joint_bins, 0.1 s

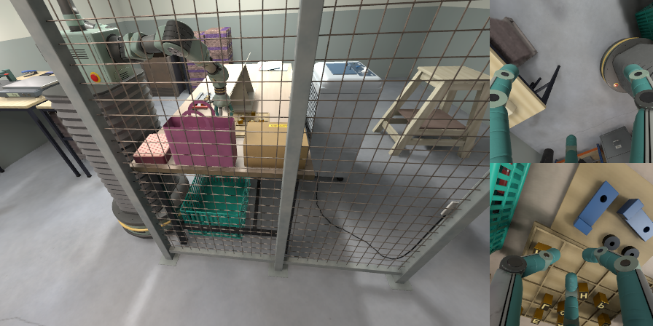R joints 68 125 -109 115 -110 59 152, 74 -600 65, 0 1 -100, 100 3 0, 35, tips 0 -26 147, 22 13 147, -22 13 146. L joints 91 -15 75 97 -45 -132 56, 467 414 270, 0 0 -100, 0 -100 0, 142, tips 0 82 147, 71 -41 147, -71 -41 147. Torso joints 356. Base. Camera -905 -906 579, 76 16 -63, 17 -98 -5

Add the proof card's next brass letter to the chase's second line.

129 129 126 123 130 128 134 63 128 128 128 128 128 128 128 128 128 128 128 128 128 128 128 128 255 128 128 128 128 128 128 128 128 128 128 128 128 128
